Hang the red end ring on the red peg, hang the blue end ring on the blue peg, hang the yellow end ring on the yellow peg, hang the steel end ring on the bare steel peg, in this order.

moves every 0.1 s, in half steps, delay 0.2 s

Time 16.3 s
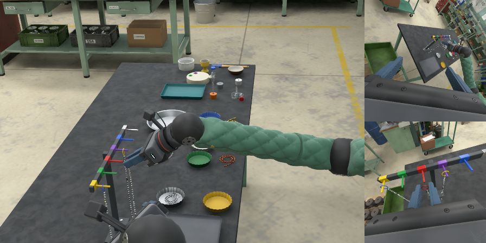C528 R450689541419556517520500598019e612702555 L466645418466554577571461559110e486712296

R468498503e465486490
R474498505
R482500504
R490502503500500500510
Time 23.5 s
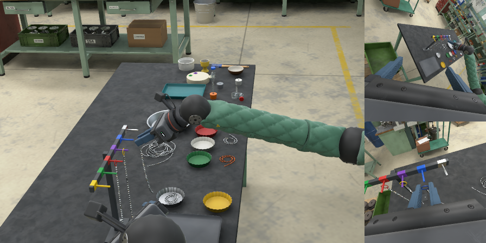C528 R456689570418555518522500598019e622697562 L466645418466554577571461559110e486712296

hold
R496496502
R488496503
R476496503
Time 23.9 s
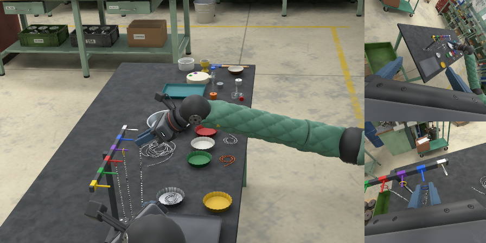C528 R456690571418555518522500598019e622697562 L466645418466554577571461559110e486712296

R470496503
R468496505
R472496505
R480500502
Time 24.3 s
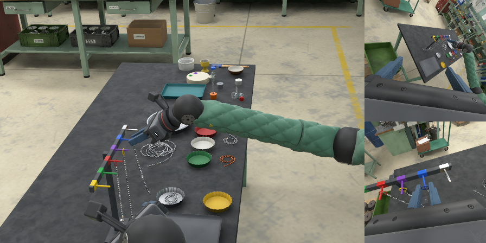C528 R450690572418555518522500598019e617696561 L466645418466554577571461559110e486712296

R490502503500500500510
R498500502
hold
hold
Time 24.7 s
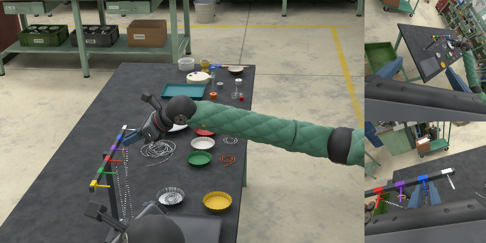C528 R446690572418555518522500598028e613695559 L466645418466554577571461559110e486712296

R502498500
hold
hold
R504496500
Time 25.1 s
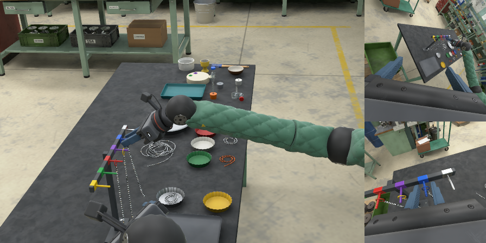C528 R445690572418555518522500598029e612695559 L466645418466554577571461559110e486712296

hold
hold
hold
hold
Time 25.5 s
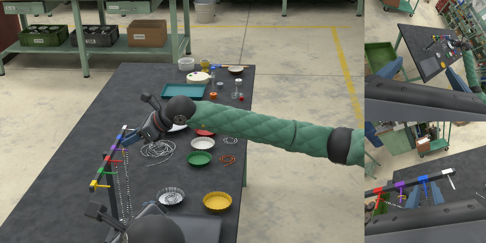C528 R445690572418555518522500598029e612695559 L466645418466554577571461559110e486712296

hold
R514496499
R526496495
R546496493
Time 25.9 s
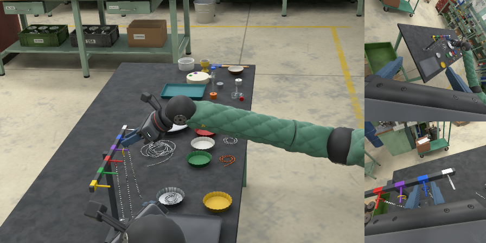C528 R445690572418555518522500598029e612695559 L466645418466554577571461559110e486712296

R561498488
R559498472500498500500e541510512
R545498453500496500500
R516498438500494498500 L502498500
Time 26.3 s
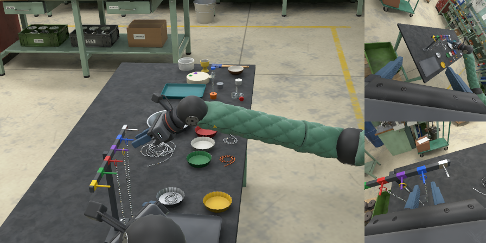C528 R453690571418555518522500598029e620697561 L466645418466554577571461559110e486712296

R487498437500494498500
R479496450500494498500
R489500471
R499498486
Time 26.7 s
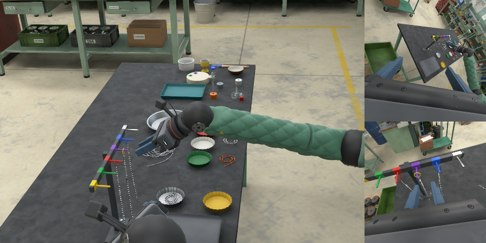C528 R456691558418555515518500598029e622699561 L466645418466554577571461559110e486712296

hold
R506494499
R504496500 L504496500
hold
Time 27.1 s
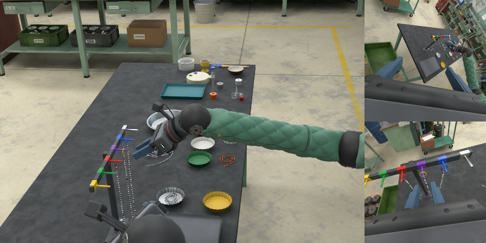C528 R455691555418556514517500598029e620699560 L466645418466554577571461559110e486712296

hold
R494496503
R484496504500502502500 L504496500
R468496505500504502500
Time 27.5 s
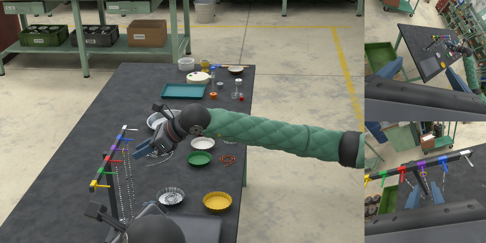C528 R455691555418556514517500599029e620699560 L466645418466554577571461559110e486712296

R458498506500506502500
R460496506
R474498505
R490494503
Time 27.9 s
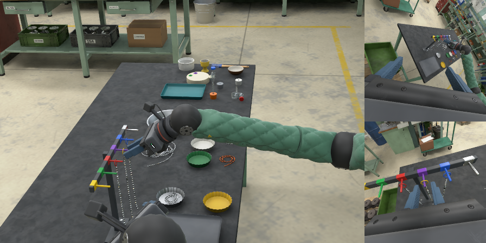C528 R447691556418555516520500598029e614698558 L466645418466554577571461559110e486712296

hold
hold
R504498500500500502494
R502498500
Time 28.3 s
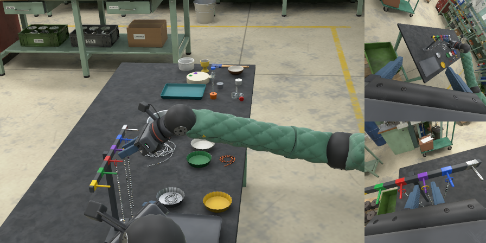C528 R445691557418555517520500598029e611697557 L466645418466554577571461559110e486711296

R502498500500500500494
R504496500500500500494
R504496500
R504496502500500500494
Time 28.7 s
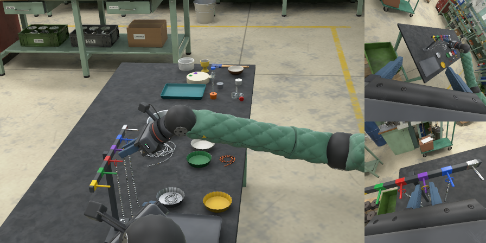C528 R445691557418555517520500598019e611698557 L466645418466554577571461559110e486712296

hold
R504496500500500500494
hold
hold
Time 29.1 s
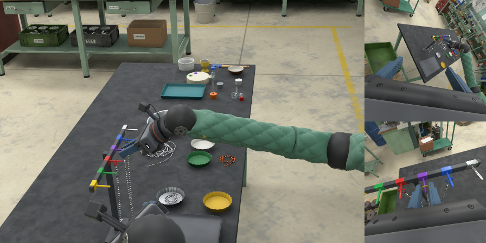C528 R445691557418555517520500598019e611698557 L466645418466554577571461559110e486712296

hold
hold
R510492499
R518490498
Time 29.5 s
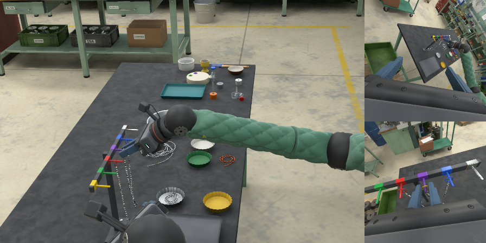C528 R445691557418555517520500598019e611698557 L466645418466554577571461559110e486712296

R524490497
R528492495
R530494495
R527496493
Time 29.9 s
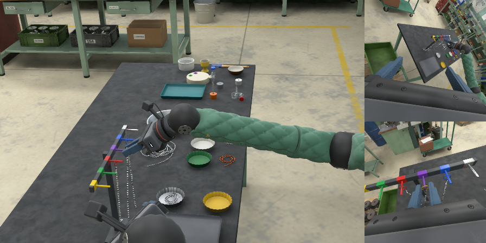C528 R448690557418555517520500598019e613698558 L466645418466554577571461559110e486712296

R526498483
R523498467
R514498442
R504496423
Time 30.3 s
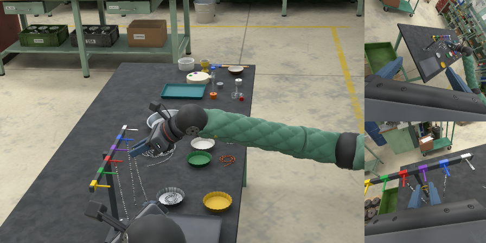C528 R453690554418555517520500598019e617699559 L466645418466554577571461559110e486712296

R491496410500500498500
R482498409500498498500
R478498404e448506469
R480498406
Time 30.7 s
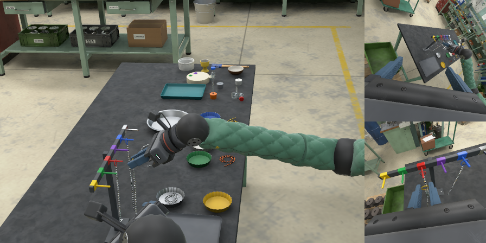C528 R452689538418555517520500598019e614703556 L466645418466554577571461559110e486712296

R483496411
R483496419500498498500
R486494439
R490496461
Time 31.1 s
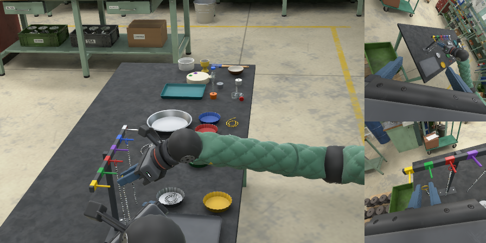C528 R448690519418555516519500598019e605704549 L466645418466554577571461559110e486711296

R498498482
hold
R504496500
hold
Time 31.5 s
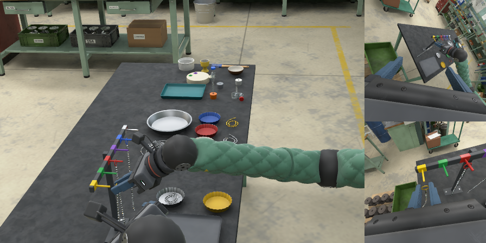C528 R445690511419556515518500598019e600705546 L466645418466554577571461559110e486711296

hold
hold
R496496500
R488494503
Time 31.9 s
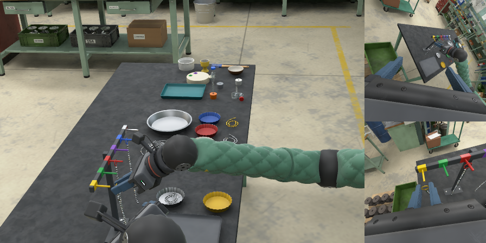C528 R445690511419556515518500598019e600705546 L466645418466554577571461559110e486711296

R476494505
R471496507
R468496505
R472496505
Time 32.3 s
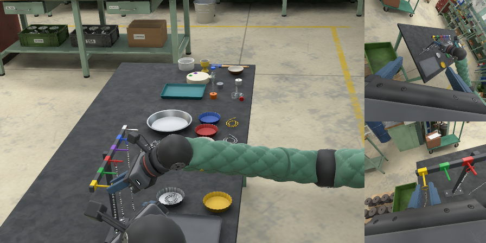C528 R442689512419556515518500598019e597704545 L466645418466554577571461559110e486711296

R480500504
R488504503500500500510
hold
hold
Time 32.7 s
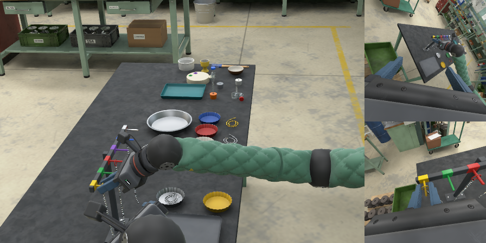C528 R436690513419556515518500598019e593702543 L466645418466554577571461559110e486711296

hold
hold
hold
hold
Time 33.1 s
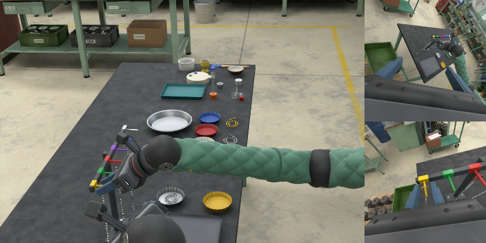C528 R435690513419556515518500598029e593702542 L466645418466554577571461559110e486711296

hold
hold
hold
hold
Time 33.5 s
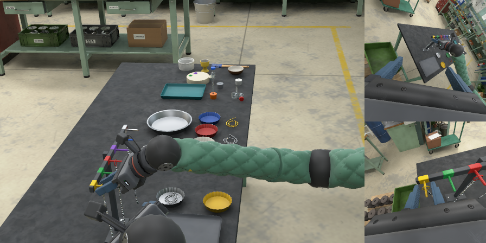C528 R435690513419556515518500598029e593702542 L466645418466554577571461559110e486711296

hold
hold
hold
hold
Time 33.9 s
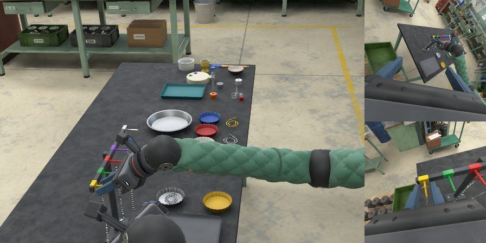C528 R435690513419556515518500598029e593702542 L466645418466554577571461559110e486711296

hold
hold
hold
hold
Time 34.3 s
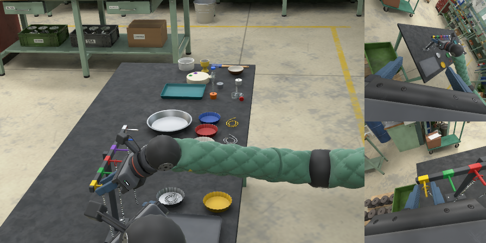C528 R435690513419556515518500598029e593702542 L466645418466554577571461559110e486711296

hold
hold
hold
hold
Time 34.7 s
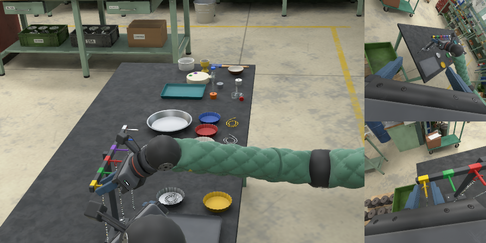C528 R435690513419556515518500598029e593702542 L466645418466554577571461559110e486711296

hold
hold
hold
hold
